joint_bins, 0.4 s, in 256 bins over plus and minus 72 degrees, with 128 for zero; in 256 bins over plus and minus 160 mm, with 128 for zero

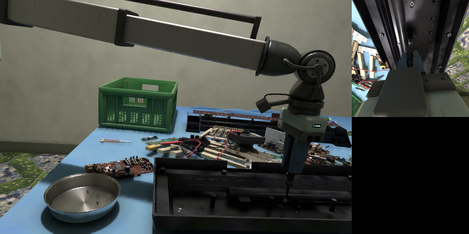R joints 18 83 287 286 0 -83 -24, 1062 -336 109, 1 0 -100, 9 -100 0, 18. Camera 746 -846 342, 9 96 -26, 99 -7 8

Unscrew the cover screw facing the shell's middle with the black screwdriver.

128 128 129 129 128 128 45 26
